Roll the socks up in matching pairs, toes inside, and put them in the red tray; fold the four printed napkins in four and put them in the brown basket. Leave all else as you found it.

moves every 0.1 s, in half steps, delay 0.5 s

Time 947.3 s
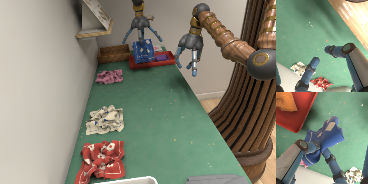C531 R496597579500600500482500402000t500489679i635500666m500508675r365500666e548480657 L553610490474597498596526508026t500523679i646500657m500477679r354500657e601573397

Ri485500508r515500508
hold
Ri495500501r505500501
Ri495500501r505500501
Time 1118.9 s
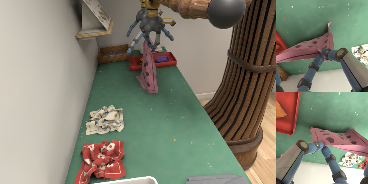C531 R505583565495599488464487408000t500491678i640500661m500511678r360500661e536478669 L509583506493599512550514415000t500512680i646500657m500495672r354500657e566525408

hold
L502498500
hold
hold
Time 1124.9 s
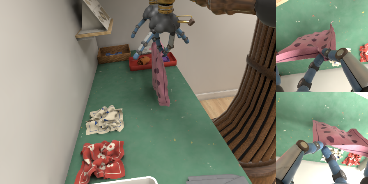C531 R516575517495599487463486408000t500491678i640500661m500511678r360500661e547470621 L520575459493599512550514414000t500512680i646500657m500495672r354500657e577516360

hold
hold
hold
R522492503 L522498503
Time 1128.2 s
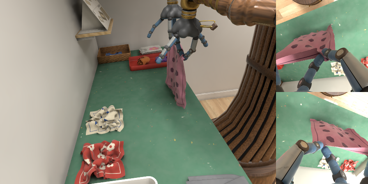C531 R538579519495599487464486408000t500491678i640500661m500511678r360500661e549470624 L542584460494599512550514415000t500512680i646500657m500495672r354500657e586524356

R470514498e491514491 L472512498
R470512498e491514489 L472512498
R470514498e494516494 L472514498
R470514498e491518489 L472514498
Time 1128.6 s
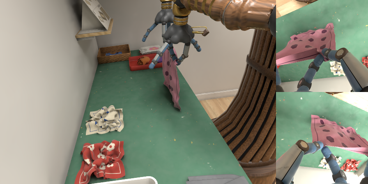C531 R530584519495599487464486408000t500491678i640500661m500511678r360500661e547474623 L534589459494599512550513415000t500512680i646500657m500495672r354500657e584526358

R470514498e491516489 L472512498
R470514498e491516489 L472514498
R472518498e491520489 L472518498
R470520498e491522489 L472520498
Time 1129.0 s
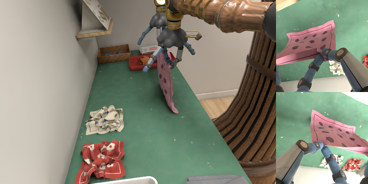C531 R522587518495599487464486408000t500491678i640500661m500511678r360500661e546477621 L527592459494599512550514415000t500512680i646500657m500495672r354500657e582527360

R470524498e491524489 L472522498
R470524498e491522489 L472522498
R470524498e491522487 L472522498
R470524498e491524485 L474522498
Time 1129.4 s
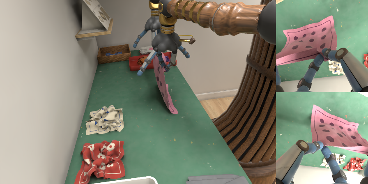C531 R515591518495599487464486408000t500491678i640500661m500511678r360500661e544480619 L520596458494599512550514415000t500512680i646500657m500495672r354500657e580527362

R470524498e491524485 L472522498e487504515
R470522498 L472520498
R474524498 L476522498
R478524499 L480524499
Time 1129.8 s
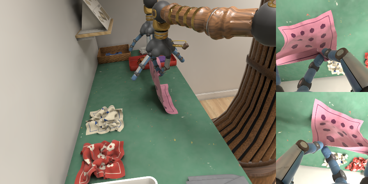C531 R508596517495599487464486408000t500491678i640500661m500511678r360500661e542485616 L513601458494599512550514415000t500512680i646500657m500495672r354500657e578529365

R478522499 L480522499
R478524497 L480522499
R478524497 L480522499
R478524499e493518482 L480522497
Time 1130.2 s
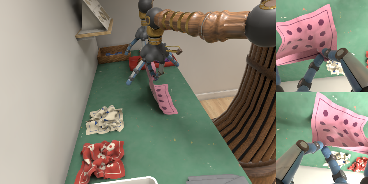C531 R501602517496599487464487408000t500491678i640500661m500511678r360500661e541489613 L506606457494599512550514415000t500512680i646500657m500495672r354500657e576530367

R478524499 L480522497
R480520499 L482520499
R490512499 L490512499
L498502500
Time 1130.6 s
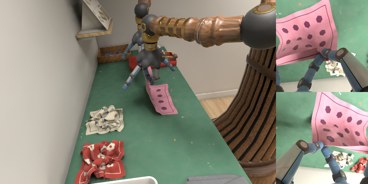C531 R495608516495599487464486408000t500491678i640500661m500511678r360500661e540494610 L501612457494599512550514415000t500512680i646500657m500495672r354500657e574532370

hold
hold
hold
hold
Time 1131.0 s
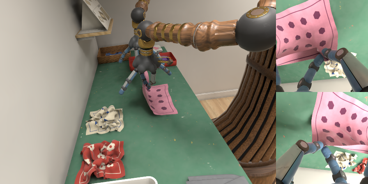C531 R490613516495599487464486408000t500491678i640500661m500511678r360500661e538497607 L497617457494599512550514415000t500512680i646500657m500495672r354500657e573534373

L502500500
R502498500 L502500500
R502498500
hold
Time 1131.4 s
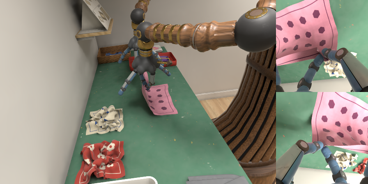C531 R490613516495599487464486408000t500491678i640500661m500511678r360500661e538497608 L497617456493599512550514415000t500512680i646500657m500495672r354500657e573534373

hold
R488510503 L488508503
R476520508 L476520506e478500526
R470524508 L471524510
R468522508 L470522508
R472522508 L472522508
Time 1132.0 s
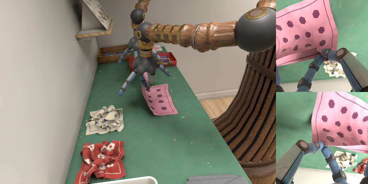C531 R490613516495599487464486408000t500491678i640500661m500511678r360500661e538497607 L497617456493599512550514415000t500512680i646500657m500495672r354500657e573535373

R478522507 L476520508
R500516506502502500500e497508488 L498516506496500500500
R526510504504502500500 L520512505494500500500
R538508501506500500500 L530508502494500498500
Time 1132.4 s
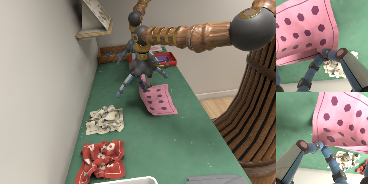C531 R484618517495599487464486408000t500491678i640500661m500511678r360500661e538502605 L491622458494599512550514415000t500512680i646500657m500495672r354500657e569535378

R538510503508500499500 L530508502494500496500
R534512502506500498500 L528514504
R532516502504500498500 L526516504496500498500
R532518502504500498500e497506490 L526516502496500498500
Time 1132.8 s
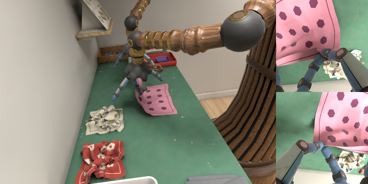C531 R482623518496599488463487408000t500491678i640500661m500511678r360500661e538504604 L488626459494599510550512414000t500512680i646500657m500495672r354500657e568537381

R532518504504500498500 L526516504496500496500
R532518502504500498500 L528516504e498504506
R532518502504500498500 L528516504498500498500
R532518502 L526516502496500498500
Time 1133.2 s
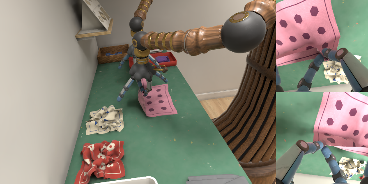C531 R490625519497600492463492407000t500491678i640500661m500511678r360500661e538504604 L494629459496600507551508414000t500512680i646500657m500495672r354500657e569538380

R532518502504498500500 L526518502
R532518502504498500500 L526516504496500498500
R532516502504500498500 L526514502496500498500
R532518504504500498500e497510488 L526516502
